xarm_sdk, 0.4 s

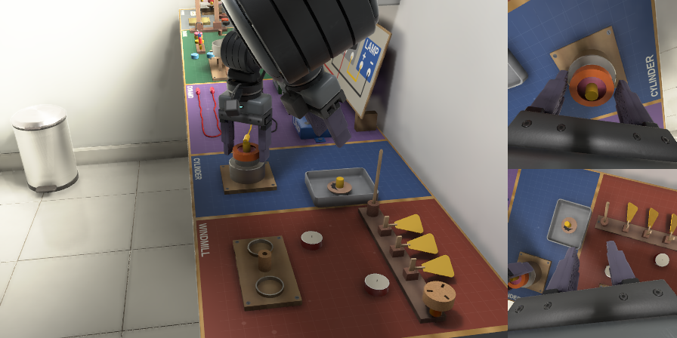R 322 -266 189, 49 -4 -87, -7 -100 0, 42. L 312 -44 68, 0 1 -100, -46 89 0, 69. Base. Camera -263 -821 566, 53 69 -49, 79 -61 -2
right.set_servo_cartesian([322.5, -266.3, 188.7, 180.0, -29.3, -4.1])
right.set_gripper_position(380)
left.set_servo_cartesian([311.6, -43.8, 67.6, 179.7, 0.3, -152.8])
left.set_gripper_position(627)
base.move(0.0, 0.0, 0.0)

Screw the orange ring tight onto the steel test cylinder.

right.set_servo_cartesian([322.4, -266.3, 188.6, 180.0, -29.3, -4.1])
left.set_servo_cartesian([311.5, -44.3, 67.6, 180.0, 0.0, -123.8])
base.move(0.0, 0.1, 0.0)
